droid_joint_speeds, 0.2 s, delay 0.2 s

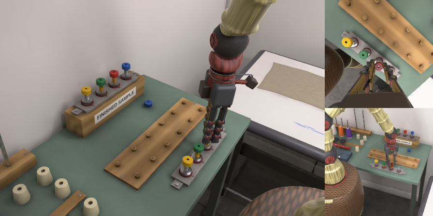R joints 39 6 41 108 0 26 -82, 366 -270 65, 0 0 -100, 68 -73 -1, 27. Torso joints 253. Camera 147 349 623, 42 -68 -60, -82 -57 7

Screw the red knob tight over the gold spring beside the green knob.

[0.00, 0.02, -0.01, -0.02, 0.01, 0.04, 1.43, 0.85, 0.000]
